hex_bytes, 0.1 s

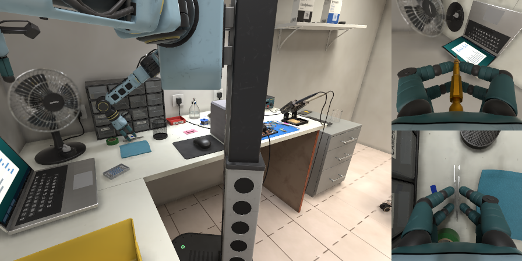R -360 440 986, 40 88 25, 52 0 -85, 7, tips 19 -11 131, 19 12 131, -19 13 131, -19 -13 131. L -442 44 447, -50 72 48, 52 69 -50, 4, tips 19 10 109, 19 -11 109, -19 -6 107, -19 6 107. Base. Camera 1214, -1 39 92, 100 2 0

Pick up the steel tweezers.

800800800800800800FFF8008298018007D58018007DA80180081E802800800800800800800FFF800800800800800800800800800800800800800800800
